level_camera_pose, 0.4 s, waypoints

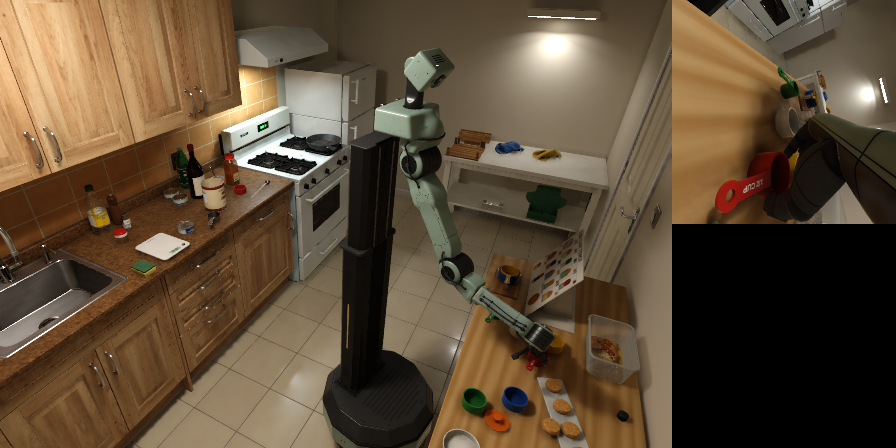R 760 1176 1053, 54 84 1, -2 0 100, 40, tips 19 14 149, 19 95 150, 8 51 86, -13 48 75. Base. Camera 2085, 0 52 86, 100 -1 0
R690794513554584501498500600040t500500500i500500500m500500500r500500500 B500500500

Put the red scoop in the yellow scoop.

R690789514554584501498500600026t501515499i502486499m500500493r500501496
